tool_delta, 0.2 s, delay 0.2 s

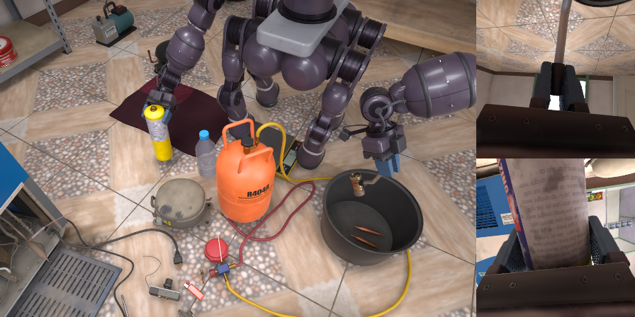R -306 862 894, -28 45 -85, 95 2 -31, 75. L 387 633 484, 35 82 -45, 79 0 61, 14. Camera 1109, 1 78 63, 100 -2 0

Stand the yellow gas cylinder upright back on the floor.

R522500507500501500485 L503540594500499501486
